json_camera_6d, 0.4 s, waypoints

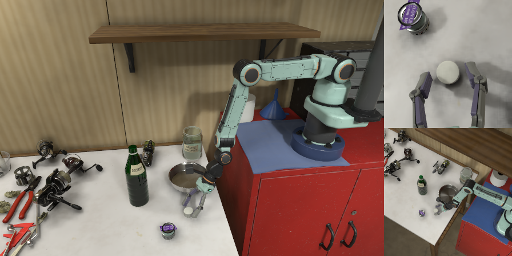R -5 261 840, -52 85 9, -54 -41 74, 48. Camera 661, 0 -87 -49
{"arm": {"position": [-0.005, 0.261, 0.840], "rotation": [-0.663, -0.331, -0.671, -0.539, -0.411, 0.735], "gripper": 0.048}}

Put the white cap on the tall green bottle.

{"arm": {"position": [-0.007, 0.266, 0.841], "rotation": [-0.662, -0.332, -0.671, -0.539, -0.411, 0.735], "gripper": 0.008}}
